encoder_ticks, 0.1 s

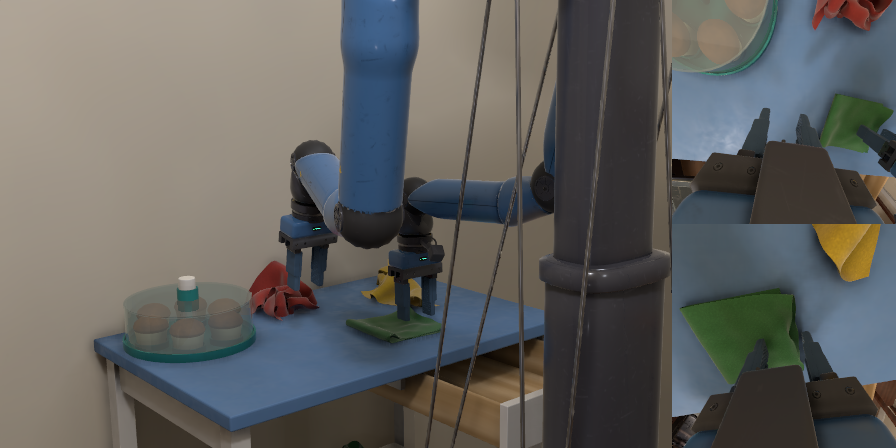R joints -12 6 81 0 -88 13, 457 -137 848, -1 0 -100, -2 -100 0, 50. L joints -18 6 97 -3 -94 18, 490 92 942, 17 0 -99, 0 -100 0, 40. Torso joints 818. Base. Camera -984 1012 1401, 81 -55 -20, -56 -83 -3
1914,2112,2975,2049,1049,2196,50,1838,2115,3157,2012,979,2252,40,818,0,0,2048

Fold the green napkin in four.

1915,2109,2961,2049,1071,2201,50,1838,2114,3158,2012,979,2252,40,818,0,0,2048
